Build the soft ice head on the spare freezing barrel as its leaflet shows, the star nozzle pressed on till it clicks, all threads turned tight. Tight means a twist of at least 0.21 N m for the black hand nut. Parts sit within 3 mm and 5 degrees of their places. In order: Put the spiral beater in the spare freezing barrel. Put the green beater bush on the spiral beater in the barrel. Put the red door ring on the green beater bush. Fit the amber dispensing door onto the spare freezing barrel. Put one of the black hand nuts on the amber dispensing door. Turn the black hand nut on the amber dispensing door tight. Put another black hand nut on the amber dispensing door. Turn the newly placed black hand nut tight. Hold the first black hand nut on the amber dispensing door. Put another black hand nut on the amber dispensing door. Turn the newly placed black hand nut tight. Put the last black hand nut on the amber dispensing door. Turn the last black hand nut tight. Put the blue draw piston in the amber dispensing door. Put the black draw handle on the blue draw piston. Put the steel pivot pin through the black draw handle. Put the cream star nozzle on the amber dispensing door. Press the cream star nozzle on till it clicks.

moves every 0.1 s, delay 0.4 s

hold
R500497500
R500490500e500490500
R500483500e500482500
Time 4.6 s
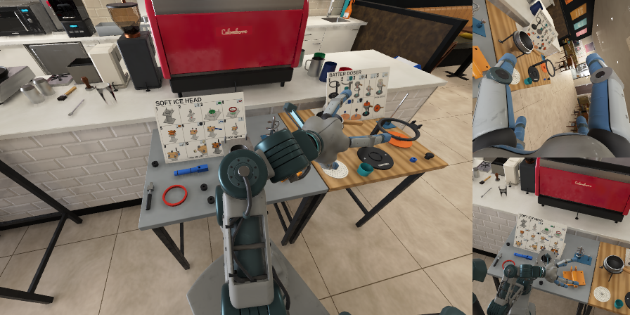C547 R566574342574529561567466435161t500407658i593500658m500593658r407500658e506592253 E466546

R500480500e501479499
R500484500e500484500
R500491500e500491500
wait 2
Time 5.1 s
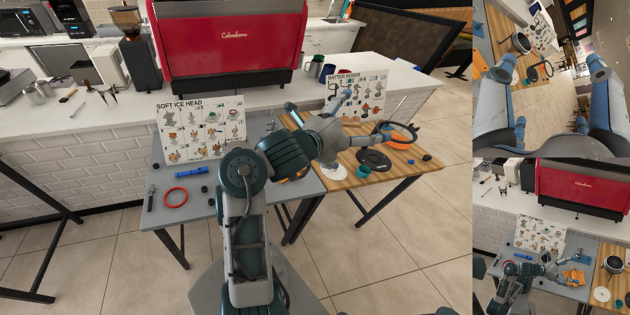C547 R566573342574529561567466435161t500407658i593500658m500593658r407500658e505593253 E466546

hold
hold
R500498500t500509500i491500500m500491500r509500500
R500496500t500512500i488500500m500488500r512500500
Rt500511500i489500500m500489500r511500500
Rt500511499i490500499m500490499r510500499
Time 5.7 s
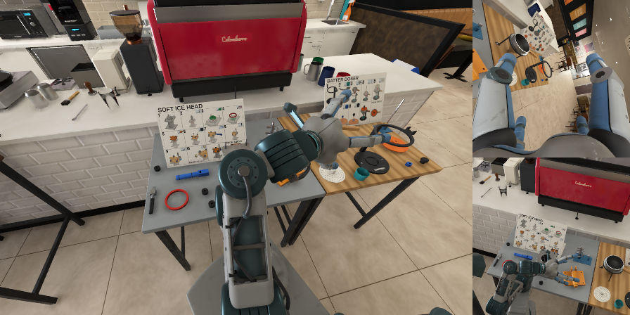C547 R566574342574529561567466435161t500407658i593500658m500593658r407500658e506592253 E466546

Rt500511500i489500500m500489500r511500500
Rt500511500i489500500m500489500r511500500
Rt500512500i489500500m500489500r511500500
Rt500511500i489500500m500489500r511500500
Rt500511500i489500500m500489500r511500500
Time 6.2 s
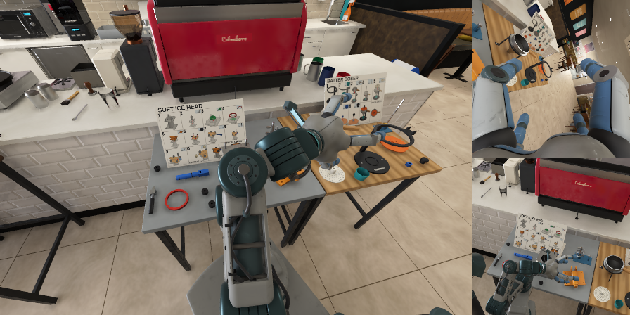C547 R566573342574529561567466435142t500420658i581500658m500581658r419500658e505591253 E466546

Rt500512500i489500500m500489500r511500500 B501500503
Rt500512500i489500500m500489500r511500500 B502500510
Rt500512500i489500500m500489500r511500500 B504500519
Rt500512500i488500500m500488500r512500500 B505500527
Rt500512500i488500500m500488500r512500500 B507500534
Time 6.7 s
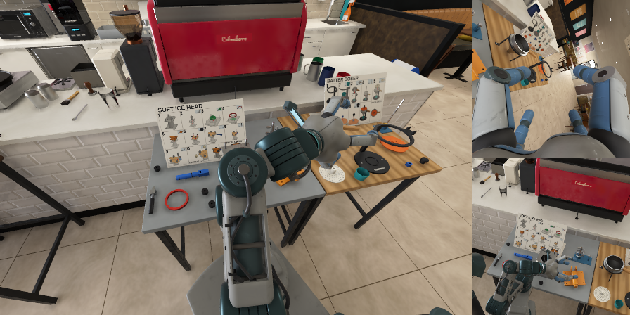C547 R566573342574529561567466435108t500438658i565500658m500565658r435500658e505591253 E466546

Rt500513500i488500500m500488500r512500500 B508500541
R499500501t500513500i487500500m500487500r513500500 B510500548
Rt500513500i487500500m500487500r513500500 B511501554
Rt500508500i487500500m500487500r513500500 B512501559
Rt500506500i487500500m500487500r513500500 B513501564
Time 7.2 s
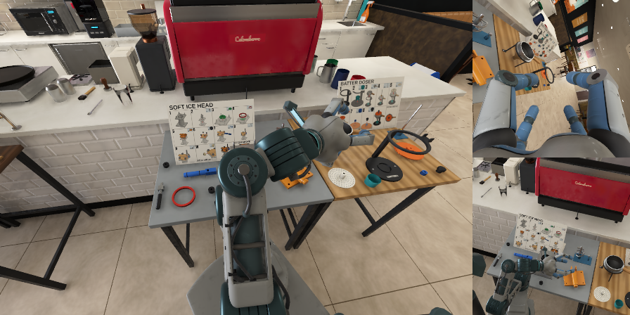C547 R566573342574529561567466435073t500457658i548500658m500548658r452500658e505591253 E466546

Rt500505498i494500498m500494498r506500498 B514501569
Rt500515494i481500491m500481491r519500491 B515501573
Rt500504498i493500497m500493497r507500497 B516501576
Rt500510495i482500492m500482492r518500492 B516501579
Rt500493503i506500504m500506504r494500504 B517501581
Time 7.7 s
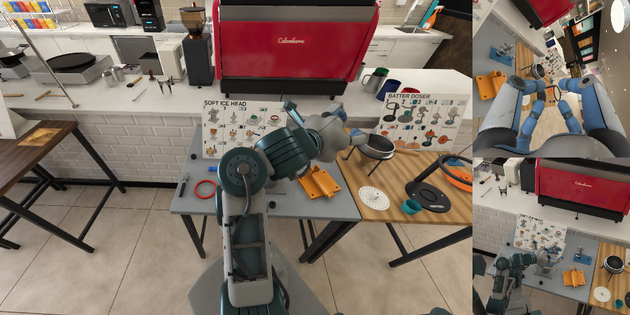C547 R566573342574529561567466435039t500473658i530500658m500530658r470500658e505591253 E466546

Rt500501500i499500500m500499500r501500500 B517501583
Rt500492505i511500506m500511506r489500506 B517502583
Rt500495502 B517502583
Rt500495502i506500503m500506503r494500503 B517502581
B516502579
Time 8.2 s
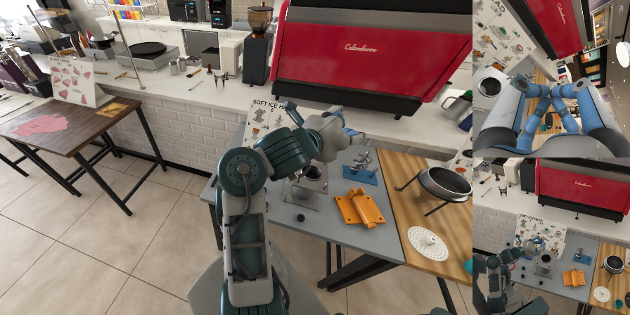C547 R566573342574529561567466435011t500484653i514500652m500514652r486500652e505591253 E466546

B515502576
B515501572
B515501568
B514501565
B512501561
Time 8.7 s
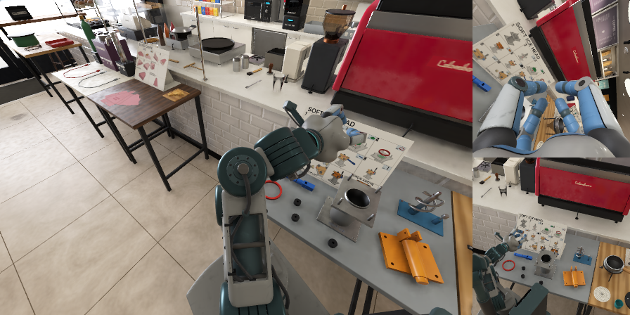C547 R566573342574529561567466435030t500476657i524500657m500524657r476500657e505591253 E466546

B511501554
B510501548
B508501541
B506501534
B505501527
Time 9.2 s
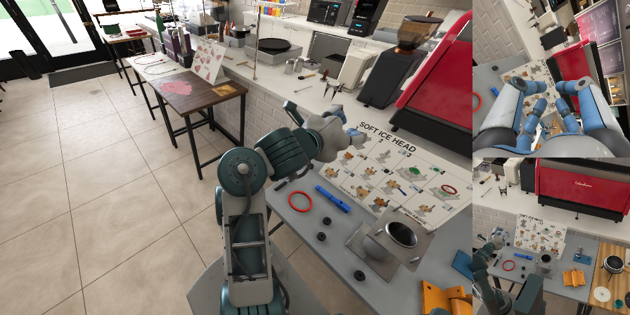C547 R566573342574529561567466435030t500476657i524500657m500524657r476500657e505591254 E466546

B504501520
B503501512
R501500499 B500501505
B491501501
B479501500
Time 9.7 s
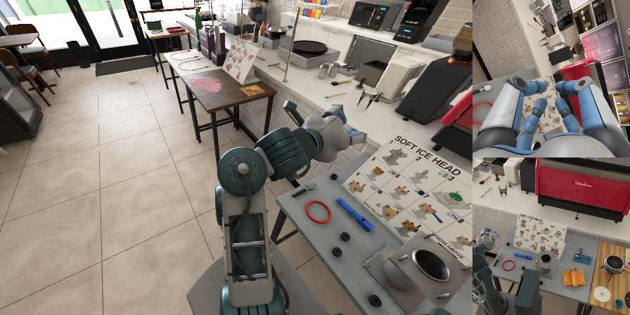C547 R566573342574529561567466435030t500476657i524500657m500524657r476500657e505591253 E466546

R502499498 B466501503
B454500506
B446500506
B441500505
B439500504
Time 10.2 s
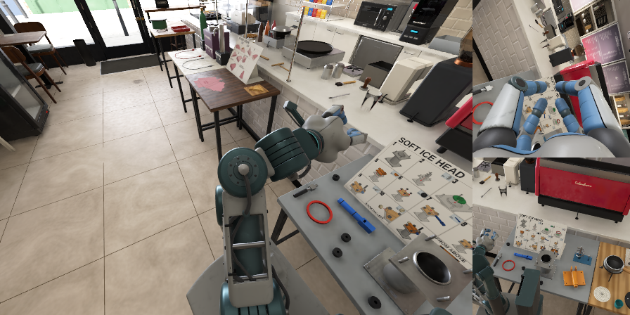C547 R566573342574529561567465435030t500476657i524500657m500524657r476500657e505591253 E466546

B441499504
B447499504
B456499503
B468499501
B481499501
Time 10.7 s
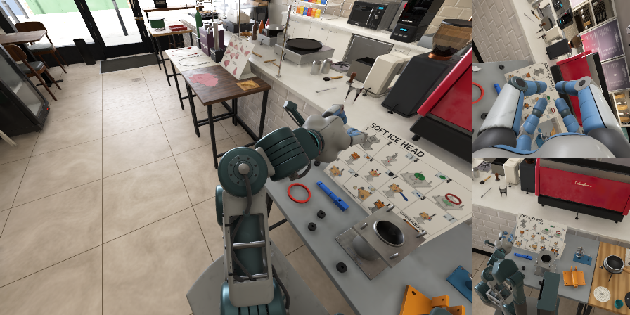C547 R566573342574529561567466435030t500476657i524500657m500524657r476500657e505591253 E466546

hold
hold
hold
hold
hold
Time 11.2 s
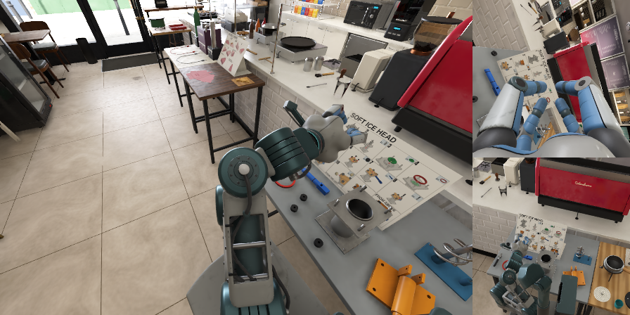C547 R566572342574529561568466435030t500476657i524500657m500524657r476500657e505591254 E466546

hold
hold
hold
B500500500 E495500
E477498
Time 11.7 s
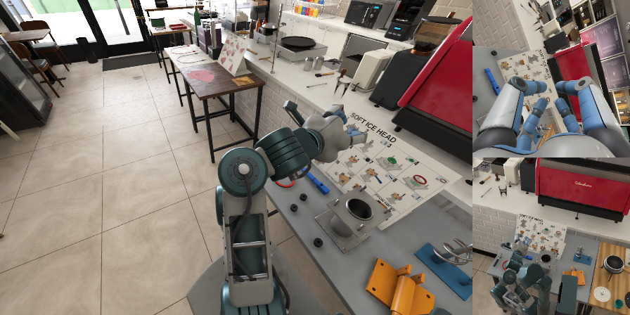C547 R566573342574529561567466435030t500476657i524500657m500524657r476500657e505591253 E466546

E448494
E414490
E385487
E365486
E358485
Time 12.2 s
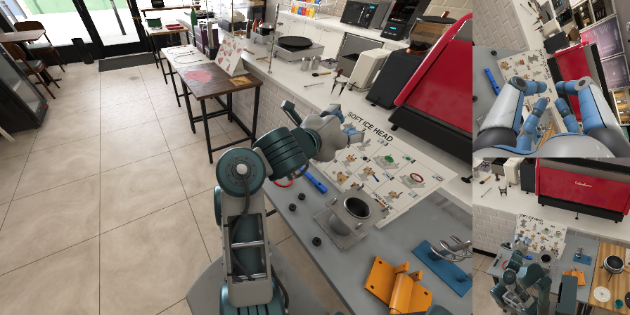C547 R560573345571529565571466438030t500476657i524500657m500524657r476500657e504591254 E463546

E363485
E380487
E408490
E444494
hold
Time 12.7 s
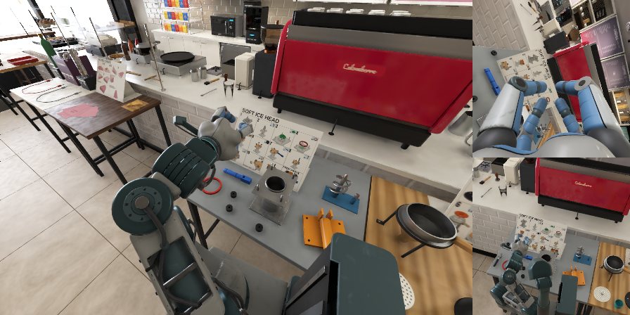C543 R487574359524529593593466487030t500476657i524500657m500524657r476500657e490593252 E430542

hold
hold
hold
hold
hold
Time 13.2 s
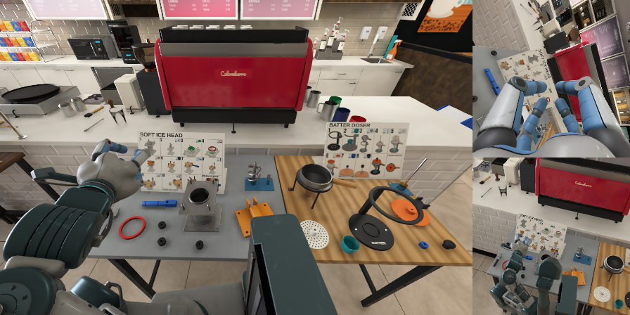C540 R429575339479529593589466530030t500476657i524500657m500524657r476500657e480594244 E403540

R512501508497505495500
R526502517492510489500
R535505529487514484500e468465502
R539507537484516481500e459457509
R541510544480516481500e456450525
R542513546476515484500
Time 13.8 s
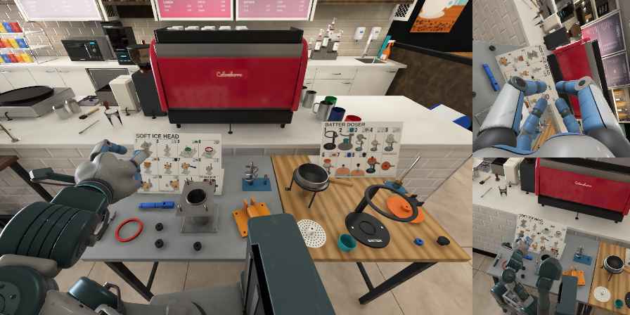C540 R432575341485533593588462528030t500475657i524500657m500524657r476500657e479592244 E402539

R544516547475514487500
R545518546474513490500
R545520545474510494500
R546523544475508498500
R547525542477506502500
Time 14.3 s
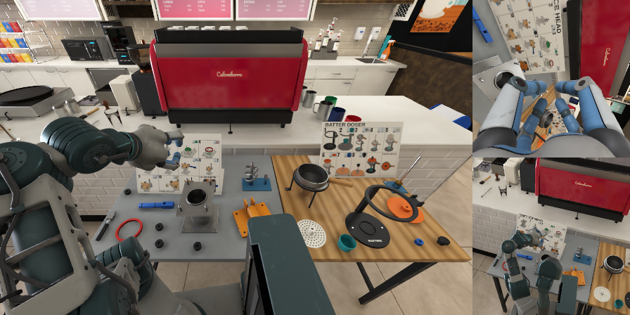C540 R454582361523563574580444523030t500475657i524500657m500524657r476500657e459569254 E402539

R546527540479503505500
R546530539482501507500
R546532538487499509500
R545534536492499510500
R544535533497499510500
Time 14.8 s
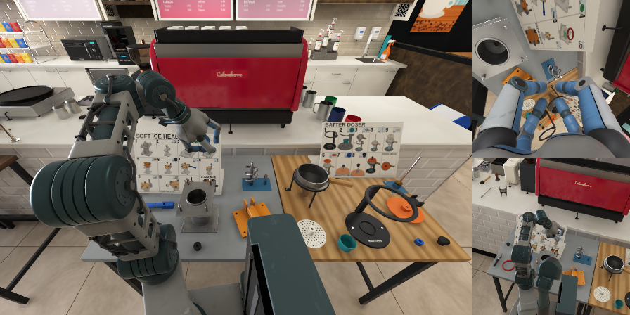C540 R479594383535588533582454535030t500475657i524500657m500524657r476500657e446552294 E402539

R540537533497498510500
R536538532496498511500e549514533
R530536530494497511500
R525533525493497510500
R517528519493497508500
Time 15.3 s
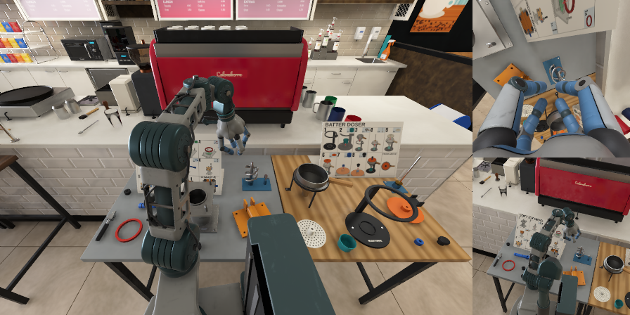C540 R504615403517598514587478543030t500475657i524500657m500524657r476500657e467556329 E402539

R511524514495498506500
R505514508498499503500
R500504502500500501500
hold
hold
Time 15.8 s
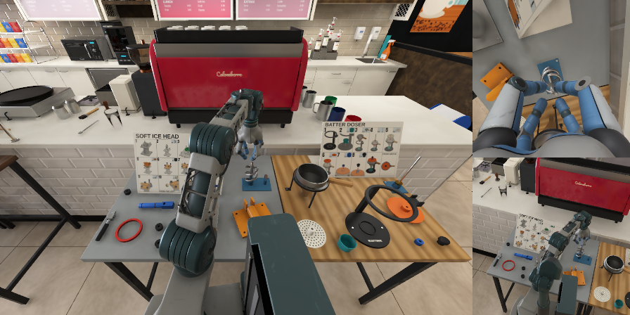C540 R516631413502600501588498548030t500475657i524500657m500524657r476500657e485567345 E402539

R500500501
hold
R502506498
R507517494500499500500
R509524494
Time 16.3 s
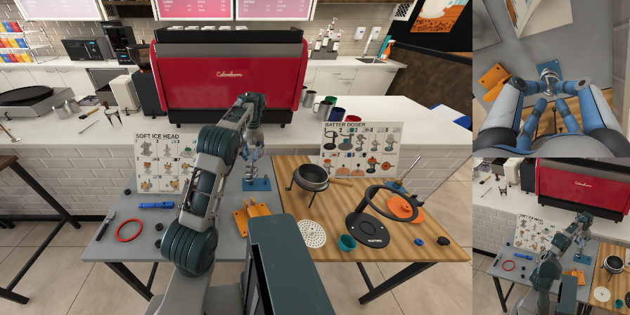C540 R517633415500600500587500548030t500475657i524500657m500524657r476500657e488570348 E402539

R506523496
R501516499
hold
R500501500
hold
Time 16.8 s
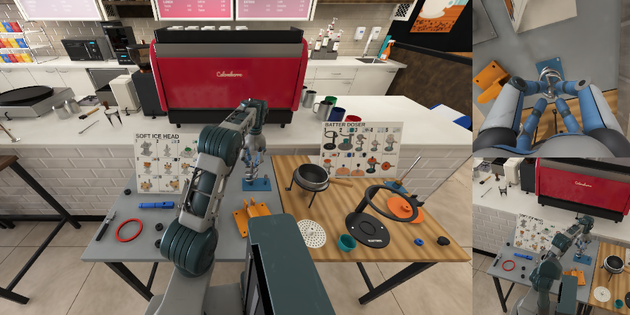C540 R519641413500600500587500549030t500475657i524500657m500524657r476500657e489570348 E402539

hold
Rt500505500i495500500m500495500r505500500
hold
Rt500505500
Rt500505500i495500500m500495500r505500500
Rt500505500i495500500m500495500r505500500
Rt500505500i495500500m500495500r505500500
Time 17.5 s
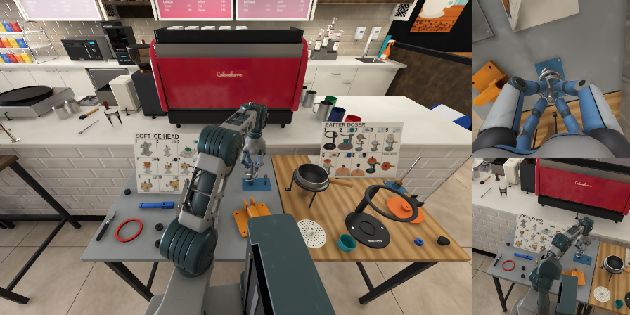C540 R519644413500600500587500549029t500476657i524500657m500524657r476500657e489570348 E402539

Rt500505500i495500500m500495500r505500500
Rt500505500i495500500m500495500r505500500
Rt500501500i495500500m500497500r505500500
Rt500504498i494500497m500494497r506500497
Rt500511493i484500490m500483490r517500490
